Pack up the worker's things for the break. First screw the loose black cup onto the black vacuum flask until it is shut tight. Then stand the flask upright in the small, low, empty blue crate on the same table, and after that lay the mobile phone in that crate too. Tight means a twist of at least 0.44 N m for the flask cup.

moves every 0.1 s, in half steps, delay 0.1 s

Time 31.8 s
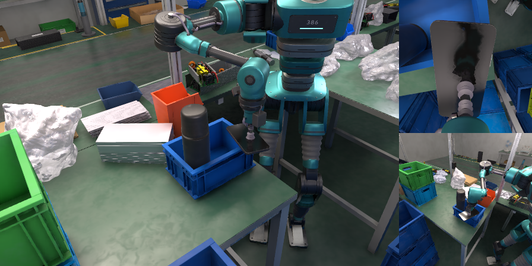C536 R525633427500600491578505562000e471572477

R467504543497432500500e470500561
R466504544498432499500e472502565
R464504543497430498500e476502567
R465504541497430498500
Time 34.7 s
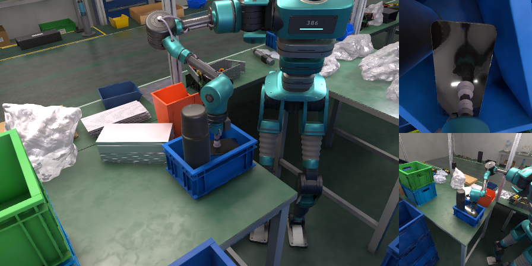C536 R503653443500600499460500592000e463578496

R503552502498502499500
R503548502
R503536502500502500500
R503524502
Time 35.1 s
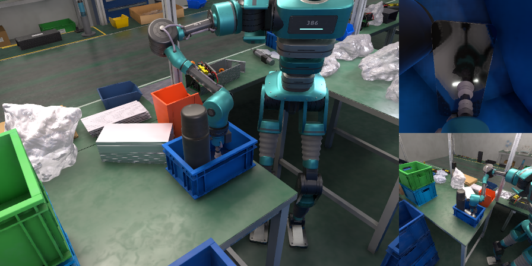C536 R504665443500600499462501593000e464582493

R503514502
R503510502
R503506502
hold
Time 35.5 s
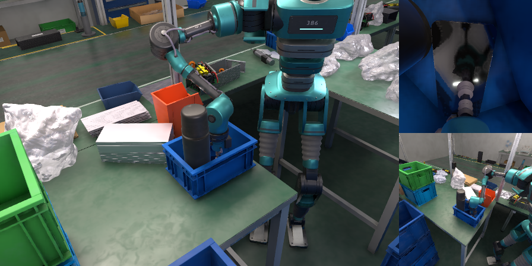C536 R504669443500600499463501593000e465584491

hold
R503502502501500498530
hold
R503502502500500500500
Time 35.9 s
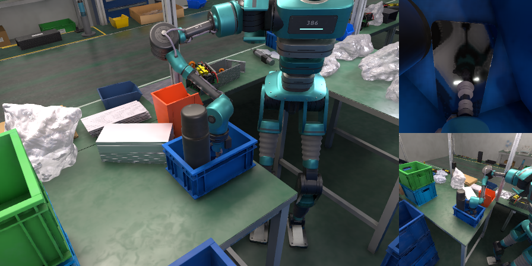C536 R504669443500600499463501593000e465584491

hold
hold
hold
R499492502e500492500
R500480500e498486503
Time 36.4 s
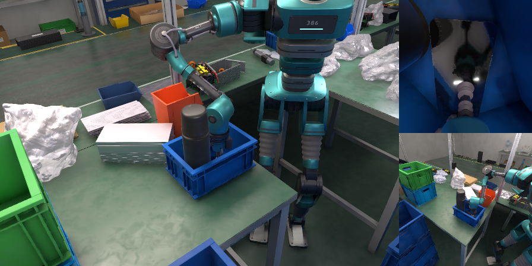C536 R504670444500600499463501593040e465585491

R500462500e494480511
R500438500
R500420500
R500412500
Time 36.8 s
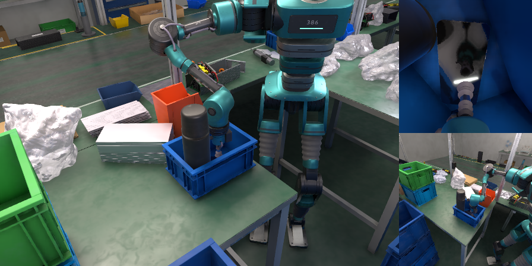C536 R504661444500600499463501593040e464580494

R498406499
R498402499
R500396500
R501390498
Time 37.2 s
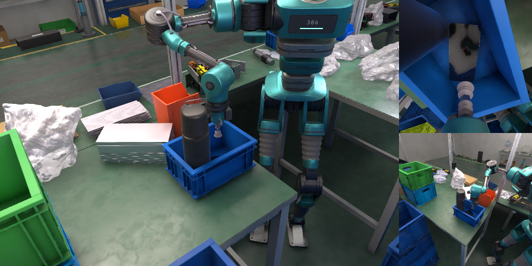C536 R504640444500600499463501593040e461574500

R500386497e499460512
R500382497
R500390500
R500404500
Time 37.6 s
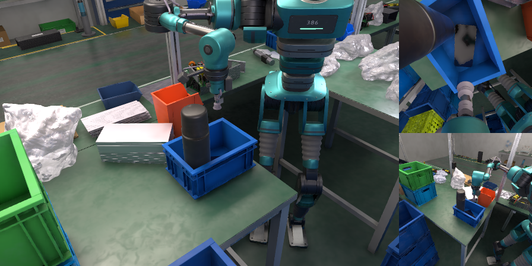C536 R504615443500600499463501593040e461566503

R500428500
R501452498
R500474497
hold
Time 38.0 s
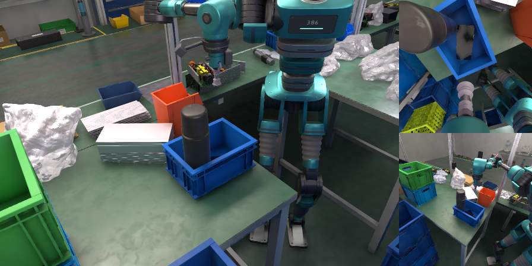C536 R504598443500600499463501593040e462561503

hold
R500500500
hold
hold
